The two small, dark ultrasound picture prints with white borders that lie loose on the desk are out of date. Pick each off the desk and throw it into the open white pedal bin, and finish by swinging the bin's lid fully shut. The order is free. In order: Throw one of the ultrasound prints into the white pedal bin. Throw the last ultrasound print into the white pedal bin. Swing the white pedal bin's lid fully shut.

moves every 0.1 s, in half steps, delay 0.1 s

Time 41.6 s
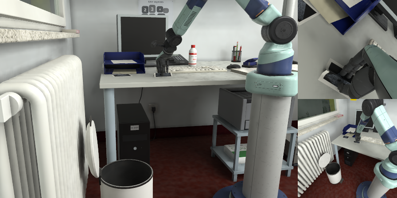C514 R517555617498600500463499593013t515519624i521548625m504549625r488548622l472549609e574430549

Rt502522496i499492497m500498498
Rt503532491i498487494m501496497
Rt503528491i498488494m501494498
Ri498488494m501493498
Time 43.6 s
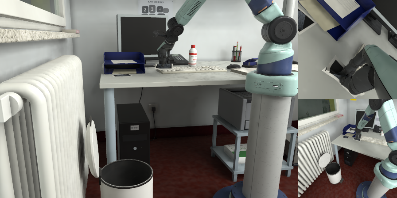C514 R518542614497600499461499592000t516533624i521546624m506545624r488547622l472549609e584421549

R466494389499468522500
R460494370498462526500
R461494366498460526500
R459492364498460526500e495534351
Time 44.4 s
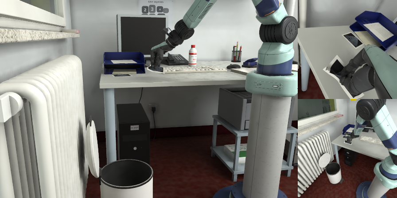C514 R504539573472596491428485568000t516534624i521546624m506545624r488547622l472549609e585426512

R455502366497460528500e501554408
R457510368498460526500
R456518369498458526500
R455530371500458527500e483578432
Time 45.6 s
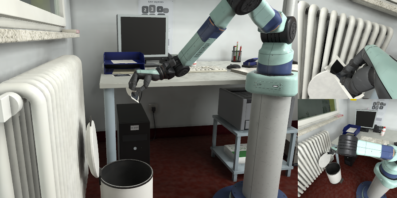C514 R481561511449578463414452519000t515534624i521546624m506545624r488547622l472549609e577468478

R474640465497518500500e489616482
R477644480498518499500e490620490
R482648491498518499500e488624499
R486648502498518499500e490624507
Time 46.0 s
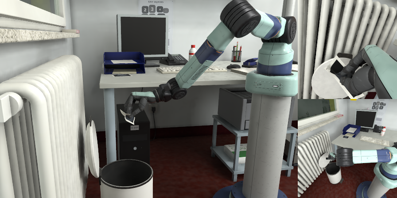C514 R477584505445577467416452527000t515534624i521546624m506545624r488547622l472549609e576487475

R488648509498518499500e491622516
R492646517497518498500e492622524
R493644522497518498500
R494644528498518499500
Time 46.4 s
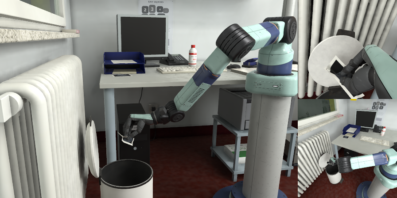C514 R474609507443577471419453536000t515534624i521546624m506545624r488547622l472549609e574507477

R497642528498518499500
R497640528498518499500e481602571
R498634526498516499500e474586588
R498612523498514499500e470568590
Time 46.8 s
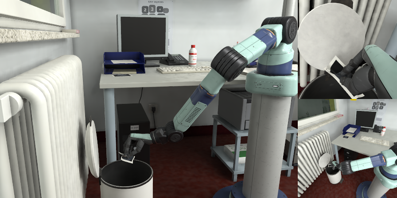C514 R474633511441577476423454544000t515534624i521546624m506545624r488547622l472549609e573527485

R497584518498510499500
R497548510t502517494i499496498m498501499r499506500l499505501
Rt500501499i500512502m498514502r499516501l498515501
Rt500490500i500523501m499522502r500518500l500521500
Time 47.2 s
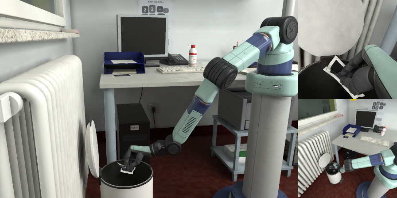C514 R473646514440577479425455549000t516535623i521547625m505546624r487550622l471552610e569537498

Rt499486501i500521501m499524501r500517500
Ri500516500m500515500r501511499l501508499
Rt500495501i500506500m500506500l501505499
Rm500501500
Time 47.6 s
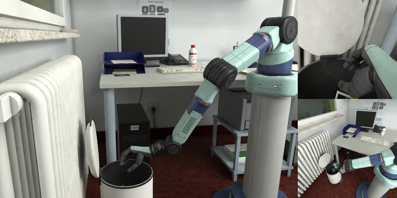C514 R473647514440577479425455549032t515523624i521570626m504571625r487570622l472570609e569538498

hold
hold
hold
hold
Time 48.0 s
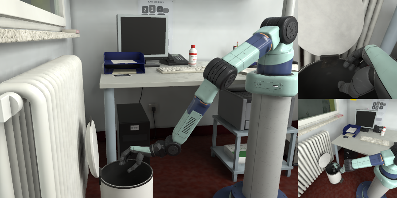C514 R473647514440577479425455549033t515523624i521571626m504571625r488571621l472573609e569538498

R500476500500502500500
R500450500t500499500i500501500m500501500r500501500l500501500
R498412499502504501500
R500388500502506501500i500501500m500501500r500502500l500502500
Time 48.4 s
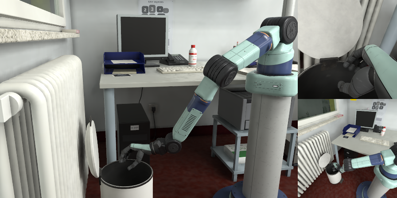C514 R473642514440577479425455549034t515522624i521571626m504572625r488572621l472574609e568535496

R500368497502506501500t500499500i500501500r500501500
R501362498500506500500t500499500i500501500m500501500r500501500
R500360497500506500500e505372454
R500360500500506500500t500498500i500501500m500501500r500501500l500501500e511374458
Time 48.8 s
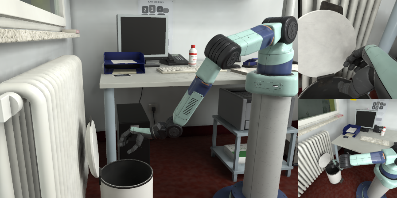C514 R473620514439577482427455552036t515521624i521573626m504573626r488573621l472575609e567516488

R498360499502506501500m500501500r500501500
R500360500503506500500i500502500m500501500r500502500l500502500
R499360502503508500500t500499500i500501500m500501500r500501500
R500360503t500499500i500501500m500501500r500501500
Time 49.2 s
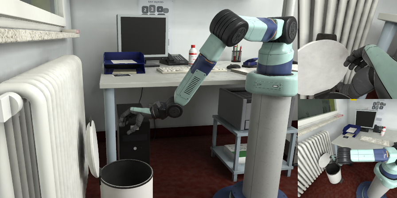C514 R473597515438577485429454554039t515520624i521574626m504574626r488575621l472577609e569495481

R499362512500506500500m500501500
R497362520500506500500t500498500i500501500m500502500r500501500l500501500
R495366534500508500500r500501500
R494370545500508500500i500501500r500501500l500501500e526398519
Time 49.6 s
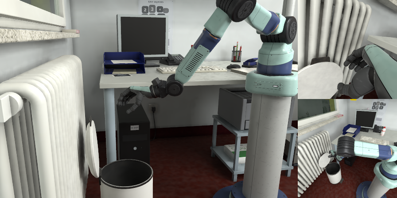C514 R473573517438577487431454556041t515518624i521575626m504576626r488575621l472578609e573474481

R491380566500510497500r500501500
R490390580500512493500
R487404598498516486500
R484416608497520480500
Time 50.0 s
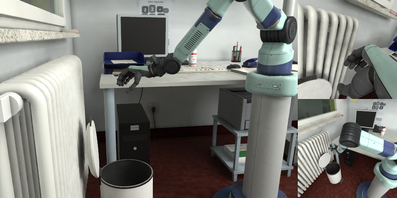C514 R471553528439579491434455560043t515518624i521576626m504576626r488576621l472578609e577457485

R481432621495524476500
R481446626495526474500
R480462633495526474500
R481472636495526474500
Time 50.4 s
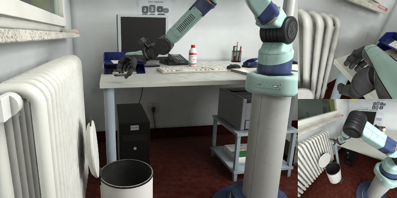C514 R469542548449586496438466570043t515518624i521576626m504576626r488577621l472578609e576446495

R479482637495526474500
R479486637495526474500
R479490637495526474500
R481488638495526474500
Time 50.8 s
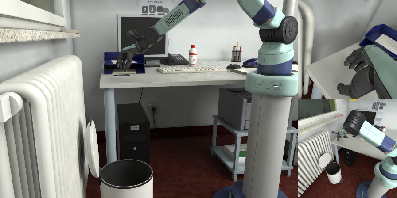C514 R466539571463593500445478580043t515518624i521576626m504576626r488577621l472578609e570448503

R481492638495526474500
R481494638495524474500
R479506637495524474500
R479520634495524474500
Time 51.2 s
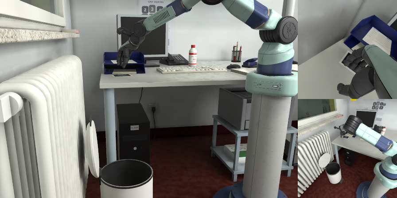C514 R463538594478598501454489588043t515518624i521576626m504576626r488577621l472578609e561456514

R480544623496526475500
R482562607495524476500
R488568579497520480500
R493562552498514486500
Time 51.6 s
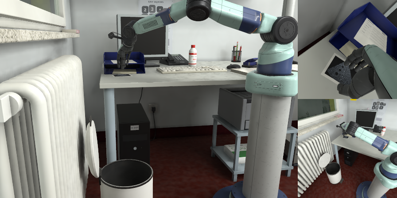C514 R460546615493600500467497594043t515518624i521576626m504576626r488577621l472578609e552470532

R496540525499508492500
hold
R499504502
hold
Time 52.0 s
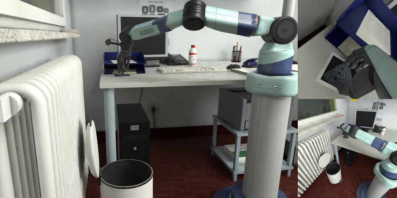C514 R460552619498600500471500596043t515518624i521576626m504576626r488577621l472578609e549480541

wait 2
R500500500
R498504499
R497508500
R497514500
R499514502
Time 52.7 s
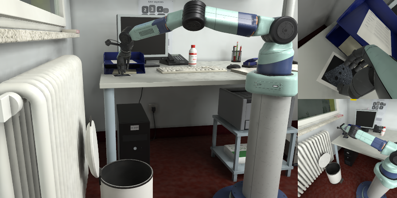C514 R459553619498600500471500596043t515518624i521576626m504576626r488577621l472578609e549481541

R500514500
R500514500
R500516500
R500500500i500501500
hold
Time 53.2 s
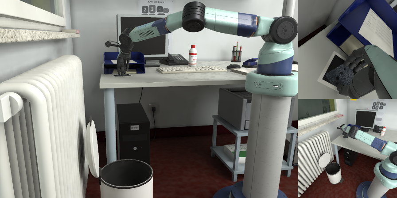C514 R459554620498600500471499596043t515517624i521575626m504576625r488577621l472578609e549482542

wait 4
R500504500
R500506500t500505500i500494500m500495500r500495500l500494500
hold
Ri500494500m500495500r500495500l500494500
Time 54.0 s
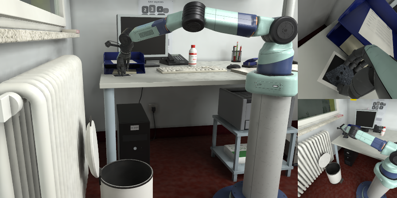C514 R459554619498600500471499596042t515518624i521575626m504575625r488576621l472577609e549482542

Rt500505500i500494500m500495500r500495500l500494500
Ri500494500m500495500r500495500l500495500
Rt500505500i500493500m500495500r500495500l501495500
Rt500506500i500493500m500495500r500495500l501495500
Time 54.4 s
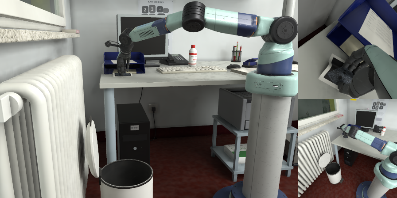C514 R459554619498600500471500596032t515521625i521568626m504569625r488568621l472569609e549482542

Rt501506500i500493500m500495500r500495500l500495500
Rt501507500i500493500m500495500r500495500l500495500
Rt500507500i500493500m500495500r500495500l500495500
Rt500507499i500492499m500495500r500495500l500495500
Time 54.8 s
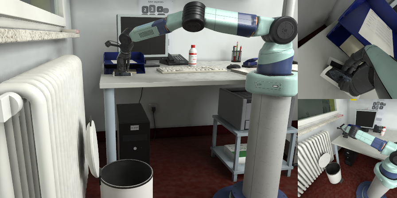C514 R459554620498600500471499596020t515525625i521560626m504562625r488562622l472563609e549482542

R501508498t500507499i500492499m500495500r500495500l500495500
Rt500507500i500492499m500495500r500495500l500495500
Ri500494499m500495500r500495500l500495500
Rt500507500i500495499m500495500r500495500l500495500
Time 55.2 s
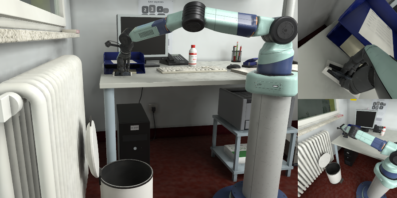C514 R459554619498600500471500596007t515531625i521552626m504556626r488556622l472556609e549482542

Rt501509499m500494500r500495500l500495500
Rt501510499m500494500r500495500l500496500
Rt501511499m500495500r500495500
Rt500511498
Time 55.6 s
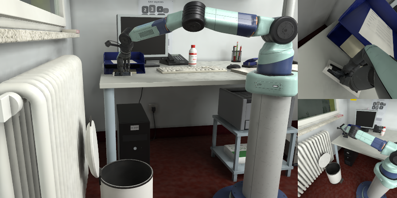C514 R459554619498600500471500596000t515534626i522548625m504549626r487550622l472550609e549481542

Rt501513496i499496498m500497498
Rt502524491i498490496m501494496
Rt504534485i497485493m501491495
Rt504535484i498484492
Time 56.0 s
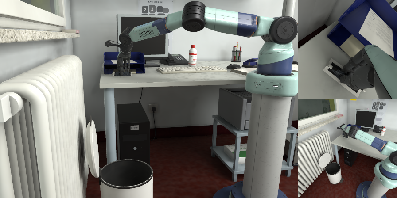C514 R459554619498600500471500596000t515536626i521549625m504549626r487547622l472549609e549481542

hold
R502506501i496485493
R502496501
R502482501m501491495
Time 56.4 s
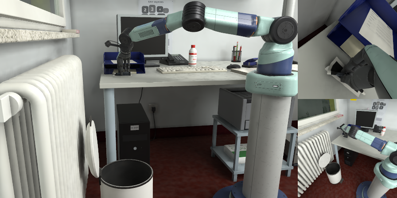C514 R459554619498600500471500596000t514538625i521549625m504548626r487547622l472549609e549482542

R503462500i497485493
R507442498
R510436497
R511440496
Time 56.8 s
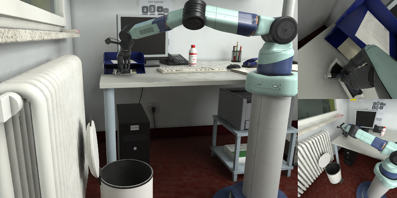C514 R460549619498600500471500596000t514538625i521548625m506548626r487547622l472549609e549478541

R508460496
hold
hold
hold
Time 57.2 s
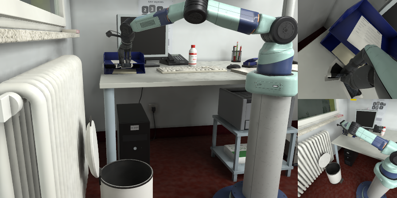C514 R461542619498600500471500596000t514538625i521548625m506548626r487547622l472549609e550473539

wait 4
R502498477501496506500
R506496449503488510500
R512492411504480518500
R516490389508474523500
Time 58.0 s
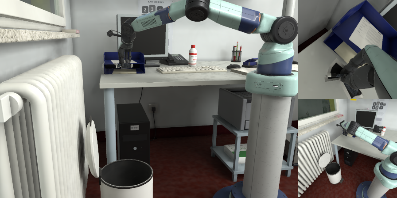C514 R461541614495600500468498595000t514538625i521548625m506548626r487547622l472549609e551471535

R517490370508470526500
R519490364510468527500
R519490362508468526500
R519490362508468529500
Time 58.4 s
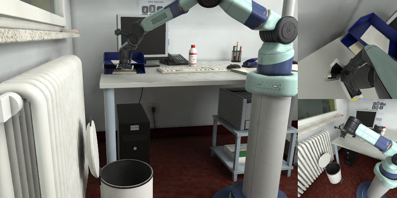C514 R464539593479598503453488587000t514538625i521548625m506548626r487547622l472549609e559458517

R519490362507466528500
R519490362508466529500
R518490363508466526500
R518494363507468528500
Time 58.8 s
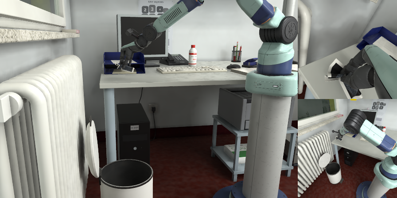C514 R466537570463593502440475576000t514538625i521548625m506548626r487547622l472549609e570447506

R517500365507468528500
R518510363508466529500
R517524365508466529500
R516540369507466528500
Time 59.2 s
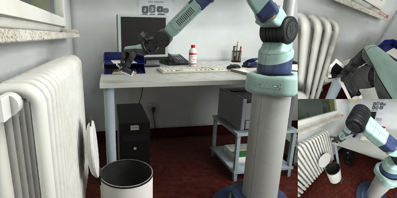C514 R469537546449586498432461562000t514538625i521548625m506548626r487547622l472549609e577441500

R516560379506470525500
R513578390504476521500
R511598406503484512500
R509612422
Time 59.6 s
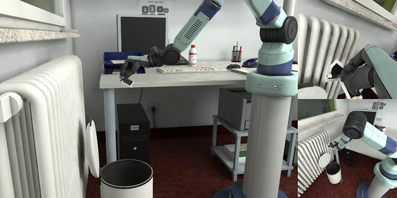C514 R471547526438578491429449549000t514538625i521548625m506548626r487547622l472549609e577447493

R506622442
R505630456
R502636474
R502638484
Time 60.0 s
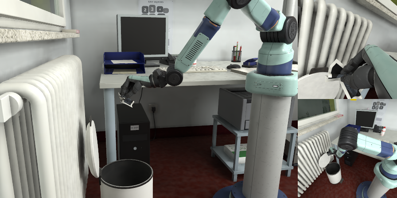C514 R472567516437577490429448547000t514538625i521548625m506548626r487547622l472549609e573463485

R500638493
R501638498
R500640500
R500640503
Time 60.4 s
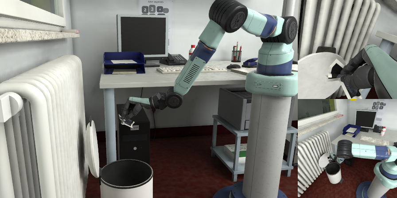C514 R472591514437577490429448547000t514538625i521548625m506548626r487547622l472549609e568483484

R500638500
R502638501
R500638500
R500638500
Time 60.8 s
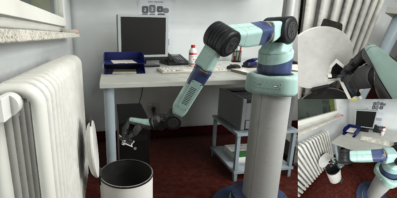C514 R472614514437577490429448547000t514538625i521548625m506548626r487547622l472549609e565504487

R502636501e510632543
R503628500
R502606501
R500580500t505533485
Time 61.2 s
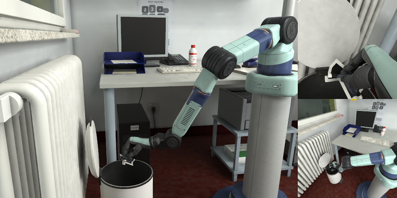C514 R472637514437577490429448547000t514538625i521548625m506548626r487547622l472549609e566526494

R500546500t503522491i499494497m498498498r499506500l499505501
Rt502501497i500510500m499510499r499516501l499514501
Rt501486499i500519501m498523502r500522500l500521501
Rt502482500i500519501m500520501r500518500l501516500
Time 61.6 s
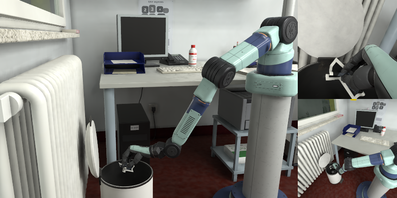C514 R472645514437577490429448547000t514540624i521553625m504554625r486557622l471558610e568537500

Ri500516500m500513500r501510499l501507499
R500500500t500493500i500507499l501505499
Rt500499500i500503500m500501499
Rr500501500
